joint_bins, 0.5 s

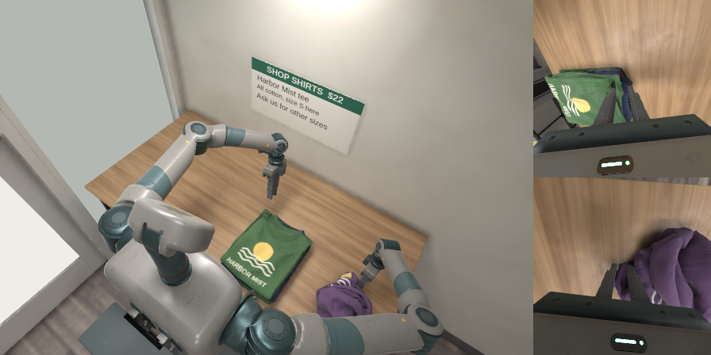R joints 67 49 -94 79 -95 73 -50, 585 -399 26, -17 3 -99, -97 17 17, 26. L joints 86 21 -106 66 -68 79 -47, 656 119 162, -30 -14 -94, 95 1 -31, 28. Torso joints 885. Base. Camera -66 -299 1319, 53 33 -78, 57 -82 4

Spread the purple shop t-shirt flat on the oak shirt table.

127 131 128 135 127 128 132 9 128 128 128 128 128 128 128 56 128 128 128 128
